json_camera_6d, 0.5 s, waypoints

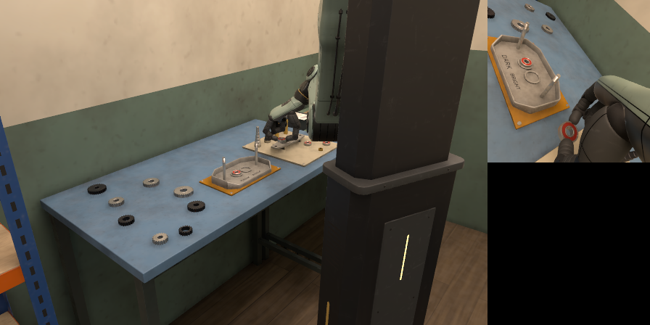R 138 -78 1454, 2 91 41, -99 -3 13, 14, tips 23 33 129, 23 78 130, 8 53 77, -13 50 69. Base. Camera 593, -2 -91 -40
{"arm": {"position": [0.138, -0.078, 1.454], "rotation": [-0.135, 0.408, -0.903, -0.991, -0.035, 0.133], "gripper": 0.014, "thumb": [0.023, 0.033, 0.129], "index": [0.023, 0.078, 0.130], "middle": [0.008, 0.053, 0.077], "ring": [-0.013, 0.050, 0.069]}, "base": [0.000, 0.000, 0.000]}

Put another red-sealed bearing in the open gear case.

{"arm": {"position": [0.046, -0.071, 1.384], "rotation": [-0.037, 0.407, -0.913, -0.999, 0.000, 0.041], "gripper": 0.000, "thumb": [0.023, 0.038, 0.127], "index": [0.024, 0.073, 0.128], "middle": [0.008, 0.053, 0.076], "ring": [-0.013, 0.052, 0.068]}, "base": [0.000, 0.000, -0.001]}
